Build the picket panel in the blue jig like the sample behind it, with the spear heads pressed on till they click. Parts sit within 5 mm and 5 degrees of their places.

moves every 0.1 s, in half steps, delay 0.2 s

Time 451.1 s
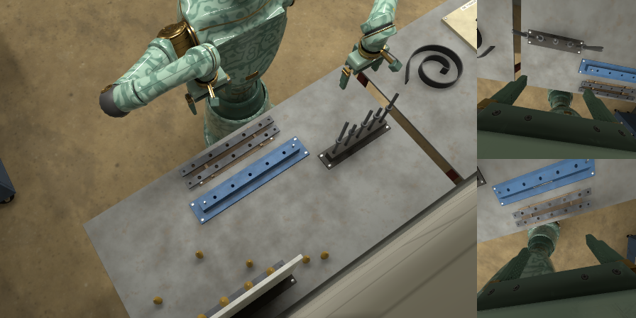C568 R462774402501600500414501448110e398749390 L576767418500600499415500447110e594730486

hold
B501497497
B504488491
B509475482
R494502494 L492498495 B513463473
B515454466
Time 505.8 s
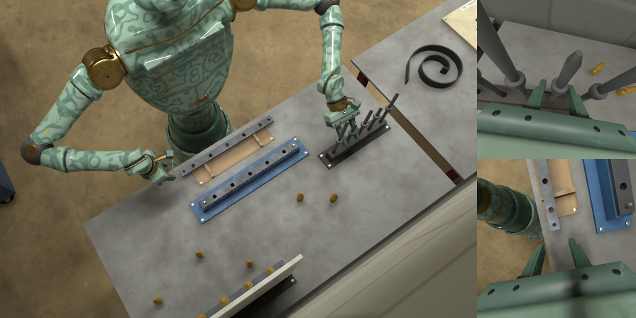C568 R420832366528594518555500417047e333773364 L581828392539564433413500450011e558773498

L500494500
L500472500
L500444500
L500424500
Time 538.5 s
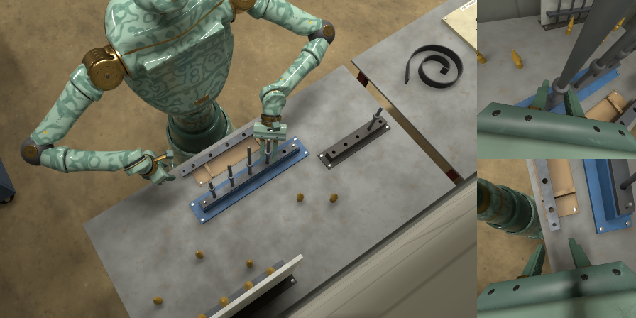C568 R420832366528594518555500417047e333773364 L507827374492564423401501511034e554784473

L500498506
L504494528
L511492549500498500500
L532492558500492500500
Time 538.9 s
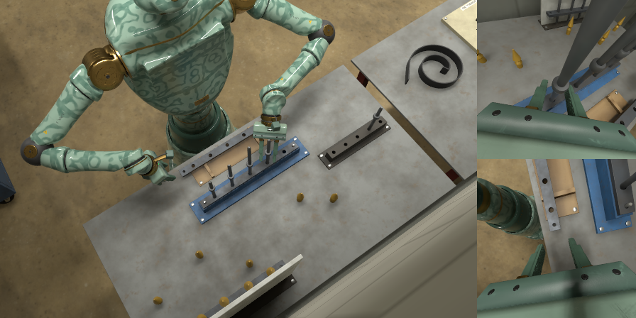C568 R420832366528594518555500417047e333773364 L507827376492564423401501511034e555784476

L558492558500484500500
L583494551500476500500
L601496544500470500500e510460565
L609496539500468500500
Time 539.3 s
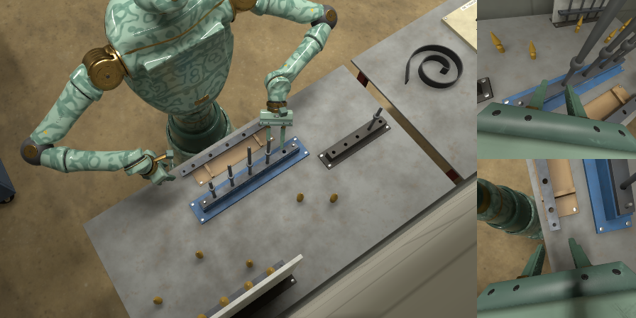C568 R420832366528594518555500417047e333773364 L519825388501564423400501500034e557779491

L611496539502466500500
L611498541502466502500
L609498543500466500500
L609498543500466500500
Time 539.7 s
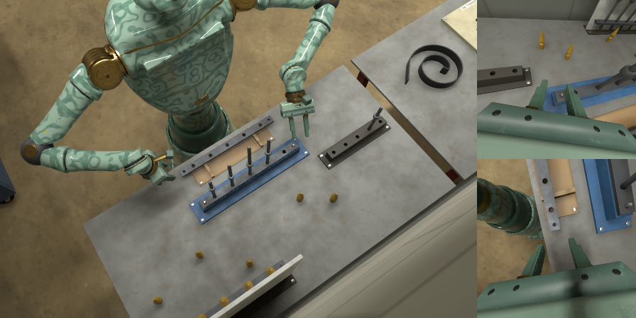C568 R420832366528594518555500417047e333773364 L543824397519564426403500475034e558770503

L609500543500466500506
L609500543500466500500
L609502543500468500500
L607504543502468500500
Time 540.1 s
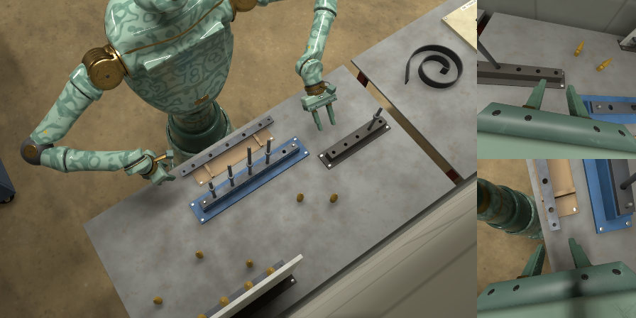C568 R420832366528594518555500417047e333773364 L567824407537564433413499452040e557764511

L607506541502468498500
L596508530500472498500
L587510512500478500500
L571508485500486500500e508516469
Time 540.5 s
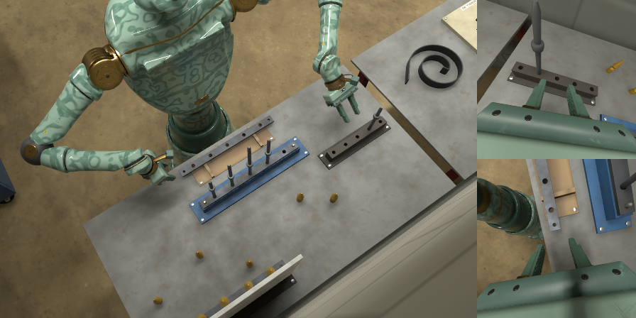C568 R420832366528594518555500417047e333773364 L589826415551564443426500433040e557762513

L558506464e511518455
L543504459
L532502466
L517500481500500500500
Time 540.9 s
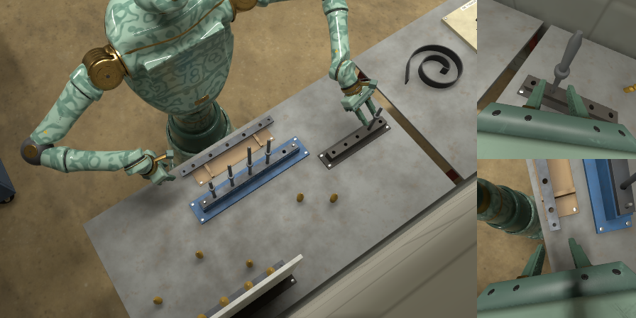C568 R420832366528594518555500417047e333773364 L603827410555564446430500429040e559766505

hold
hold
hold
hold
L500498502500500500482
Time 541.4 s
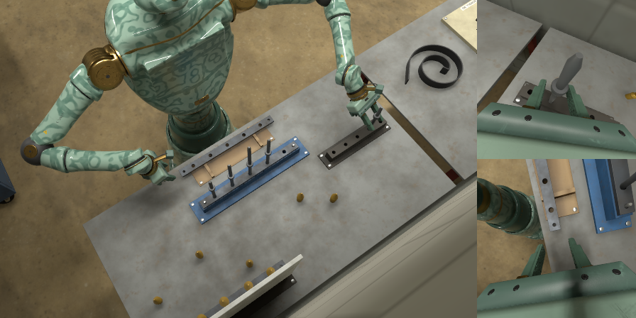C568 R420832366528594518555500417047e333773364 L605828407555564446430500429040e559767503

L500496504500498498460
hold
hold
hold
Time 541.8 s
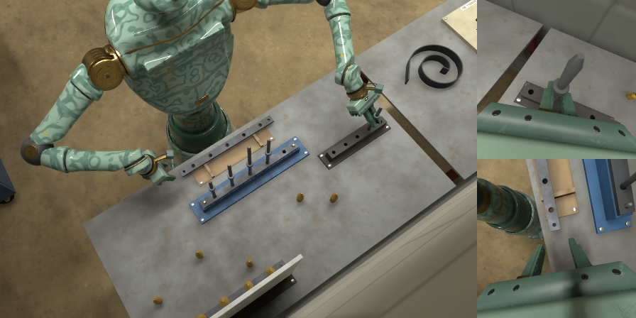C568 R420832366528594518555500417047e333773364 L605827408555564447431500428011e559767503

L498492500
L498470500
L500446500
L498424500
L494416496500502500500
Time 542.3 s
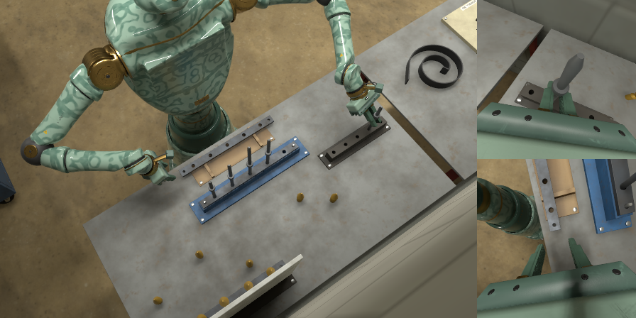C568 R420832366528594518555500417047e333773364 L605823408556564447431500428011e559765504

L477426485500510500500
L456440471498518500500
L431454456498526500500
L411468450500532500500
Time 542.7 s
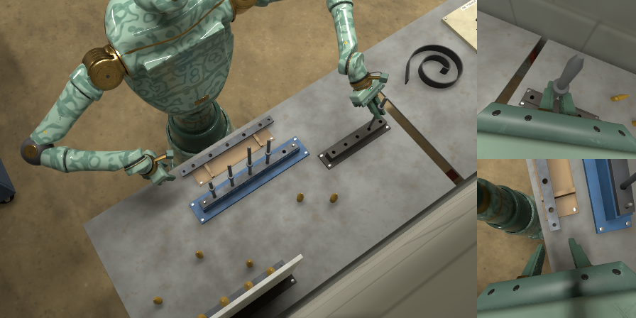C568 R420832366528594518555500417047e333773364 L600806405552564443426500433011e560760506

L399478450500536500500
L391484453500538500500
L387488459500538500500
L388494465500536500500e505502480
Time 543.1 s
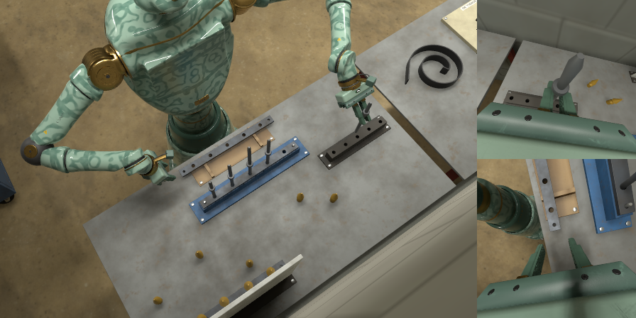C568 R420832366528594518555500417047e333773364 L582801395538564433413500451011e560761503

L384502471500536502500
L384506477500536502500
L385510483500534500500
L387514487498532500500
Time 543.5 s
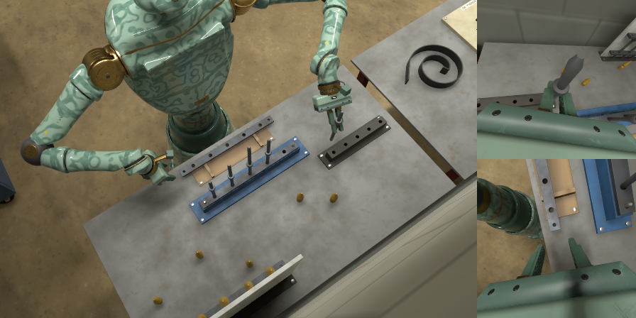C568 R420832366528594518555500417047e333773364 L554801387516564425402500480011e561762498

L385518491500532502500
L393520495500530502500
L418516497500524500500
L444512500500516500500
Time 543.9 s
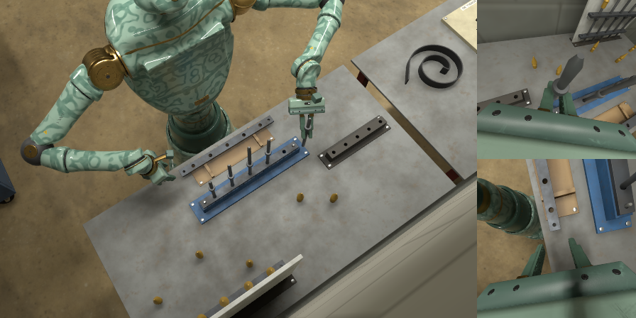C568 R420832366528594518555500417047e333773364 L533805384500564424400500500011e561767492

L470506502500508500500
hold
L498498502
L500498500
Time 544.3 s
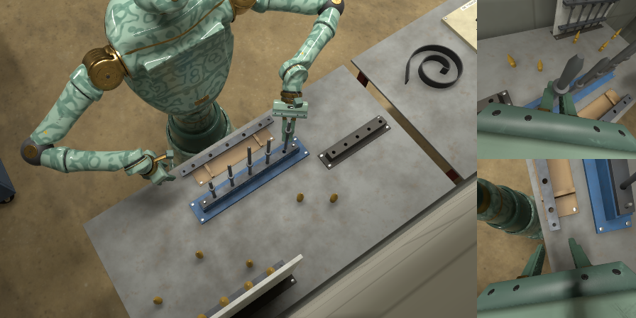C568 R420832366528594518555500417047e333773364 L523807384492564424401500510011e561770490

L500498500
hold
hold
L500516500
L500532500
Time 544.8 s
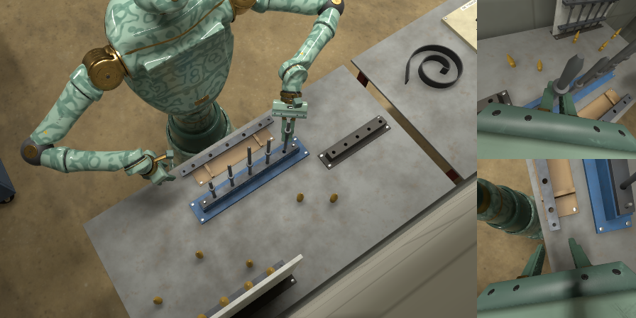C568 R420832366528594518555500417047e333773364 L523807384492564424401500510011e561770490

L498534500
L498528500
L500528502
L500528502
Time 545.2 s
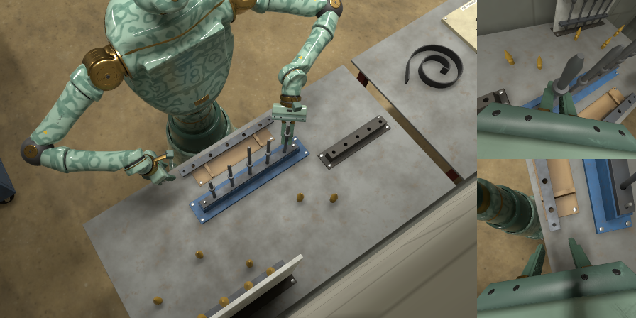C568 R420832366528594518555500417047e333773364 L523815384492564424401500510011e560773489

L500534502e496510500
L500540502
L498540502
L498532502
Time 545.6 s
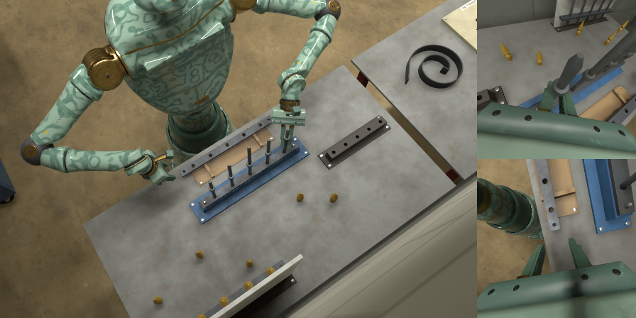C568 R420832366528594518555500417047e333773364 L523822384492564424401500510011e558776490

L498518502
hold
hold
L500502500500500500523
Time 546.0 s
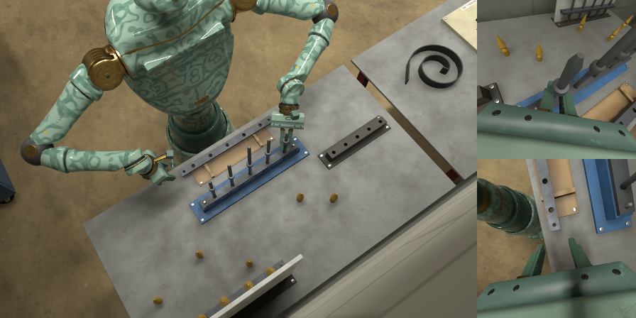C568 R420832366528594518555500417047e333773364 L523827384492564424401501510011e558779490

hold
L500500500
hold
L501496514
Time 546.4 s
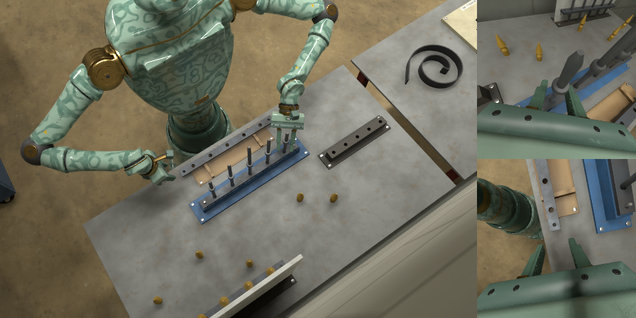C568 R420832366528594518555500417047e333773364 L523827384492564424401501510034e557779490

L504494536
L503494550502504500500
L502496556504508498500
L495504550508514495503
